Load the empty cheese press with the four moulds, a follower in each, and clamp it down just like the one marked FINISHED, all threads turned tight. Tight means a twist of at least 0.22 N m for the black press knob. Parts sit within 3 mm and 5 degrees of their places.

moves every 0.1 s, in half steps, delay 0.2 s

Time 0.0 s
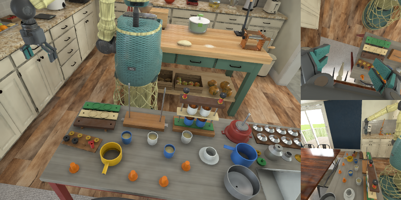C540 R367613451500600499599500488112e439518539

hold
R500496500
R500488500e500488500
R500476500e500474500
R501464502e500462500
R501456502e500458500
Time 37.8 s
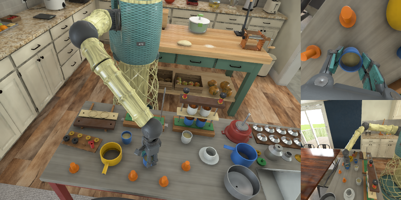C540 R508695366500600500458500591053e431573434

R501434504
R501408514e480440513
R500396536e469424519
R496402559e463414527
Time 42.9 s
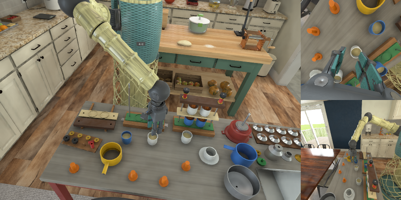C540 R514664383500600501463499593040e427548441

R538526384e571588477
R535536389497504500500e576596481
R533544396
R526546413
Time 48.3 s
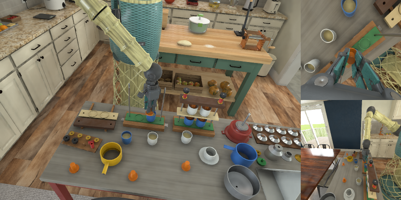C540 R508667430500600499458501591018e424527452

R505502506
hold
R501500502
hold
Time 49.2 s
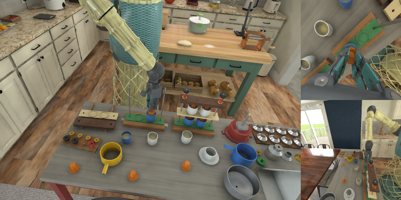C540 R510669433500600500459500591018e426527452

R500530500e506520488
R502530499e507522487
R502526499e508516491
R500518500500500500514e508510494
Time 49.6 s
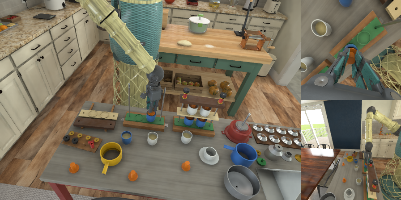C540 R510675433500600500459500591018e428531450

R500508500e503504498
Re502500499
R500500500
hold
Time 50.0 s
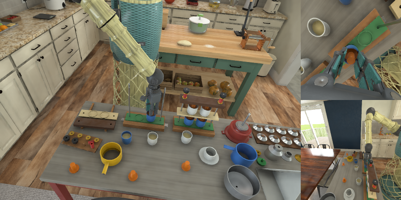C540 R510677433500600500459500591032e429532449

hold
hold
R500486500
R500470500500498500500
R496450495500488500500
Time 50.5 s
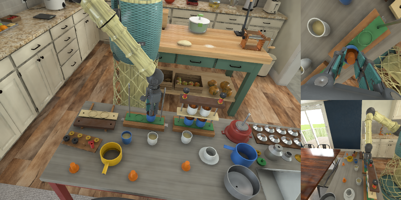C540 R510677433500600500459500591032e429532449

R489442489500476500500
R468456466500454500500
R448480444500436500500e408536486
R437504432502422499500
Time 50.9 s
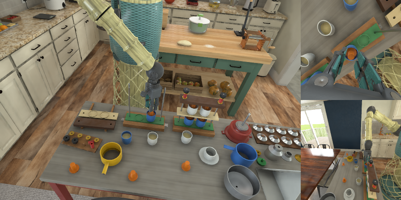C540 R507666430500600500442500582032e419528451

R436520431500416500540
R441526434500414500500
R445526439498416501500e433560486
R442528439497418500500e434560491
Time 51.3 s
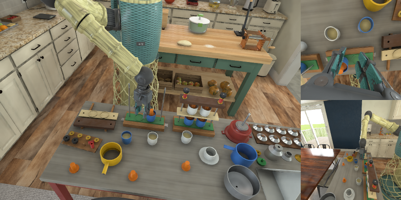C540 R493669415500600501406500534061e401541447

R441528437499424498500e442554494
R448524444500438500500e456544496
R460520455498454501500
R475514471498472501500
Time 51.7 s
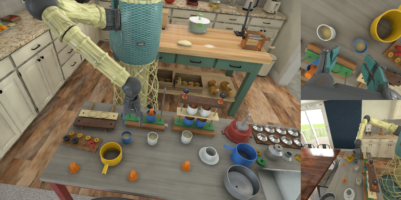C540 R482674404501600501401501485072e391550445

R486508485498486501500
R494502492499494498500
hold
R500500500500500500500
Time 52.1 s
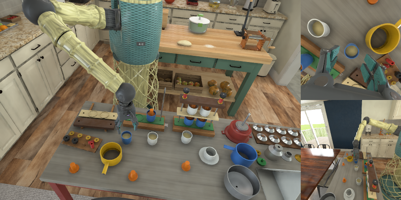C540 R477676398500600500406500467072e387555445

hold
hold
R501498502
hold
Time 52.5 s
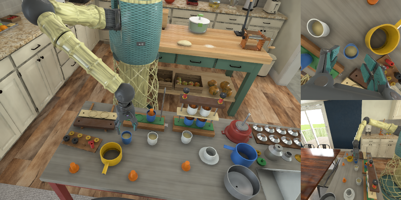C540 R477676398500600500406500466072e386556445

R501498502
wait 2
R500512500
R498526501
R498546501
R500560503e512534486
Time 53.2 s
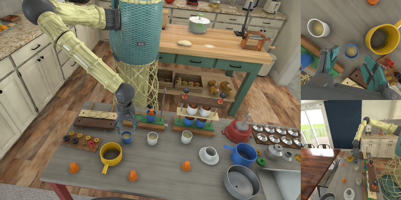C540 R477678398500600500406500466072e387557445

R500562503e512536486
R501552502e509530488
R500536500
R501524502
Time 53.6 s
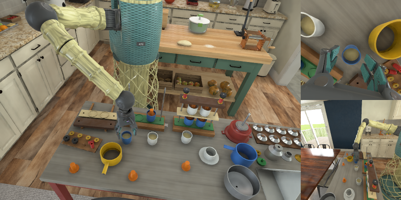C540 R477690398500600501406500467072e389564442

hold
R500502500
hold
R500500500
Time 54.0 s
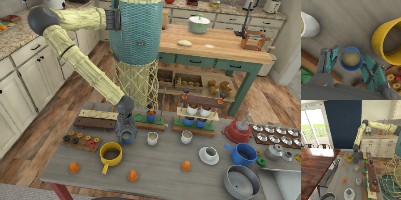C540 R477694398500600500406500466072e390565441

hold
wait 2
R502500499
hold
hold
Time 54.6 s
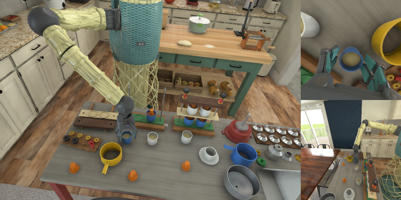C540 R477695398500600500406500466072e390565441

hold
R501500502500500500477
hold
hold
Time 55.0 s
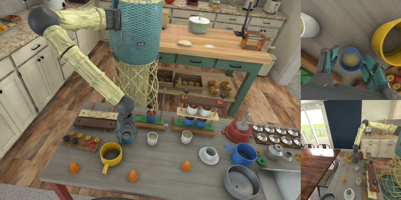C540 R477695398500600500406500467072e390565441

hold
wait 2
R500492500
R500478500500502500500
R501452502500516500500
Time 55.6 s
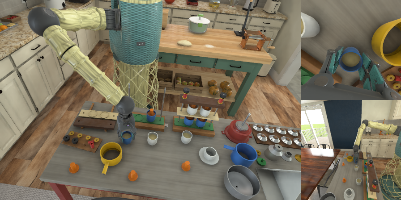C540 R477695398500600500406500466054e390565441

R504424505500538500500e491452517
R511404511500560500500e494436522
R519396521501576502500e504426525
R532404534501584502500e520422525
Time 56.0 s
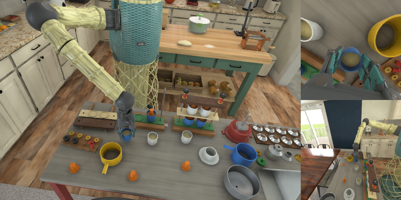C540 R477683399501600500401501485054e388555444

R545424548501588502500e536424523
R554448562501586502500
R559470576501584502500
R552492586502582499500e565440518
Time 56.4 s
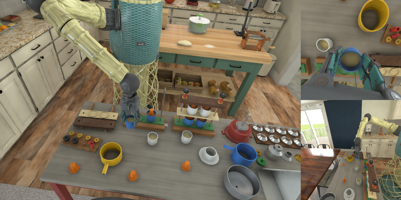C540 R485665407500600500411500546054e395539449

R534512595502576499500e559450517
R513532591502558499500e550464512
R495550572501530502500e540486502
R489562547501510502500e530510489
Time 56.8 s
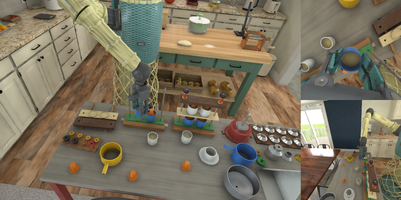C540 R494665426500600500450501587054e409527453

R493564526
R494554512
R498536507
R500518503
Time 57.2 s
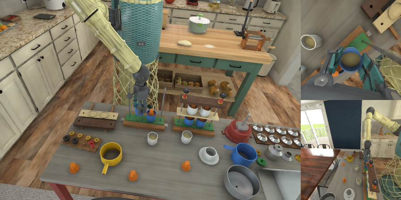C540 R492678435500600500458500591054e415530450

hold
R500502500
hold
hold
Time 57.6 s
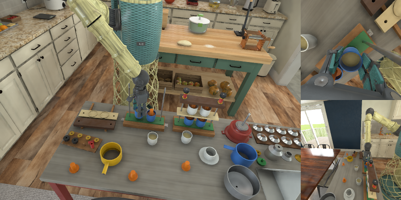C540 R492681435500600500458500591054e417531449

hold
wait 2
R501506502
R501512502
R501516502
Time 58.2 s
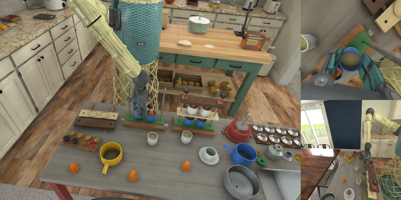C540 R492682435500600500458500591054e417532449

R500514503
R498512501
R500508500500502500512
R500504500
